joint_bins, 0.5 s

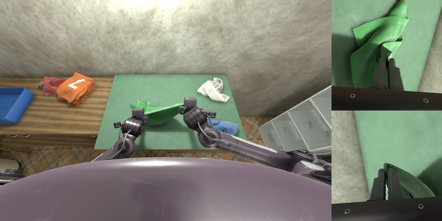R joints 18 43 -67 124 37 -71 -53, 467 -107 182, 72 1 -69, -69 -1 -72, 4. L joints -8 32 -46 121 38 -61 -72, 439 129 122, 66 0 -75, 75 1 66, 4. Torso joints 797. Base. Head 0 60. Camera 120 0 731, 50 0 -87, 0 -100 0

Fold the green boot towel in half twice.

166 133 116 140 141 115 124 0 168 135 111 148 169 111 99 5 128 128 128 128 128 128
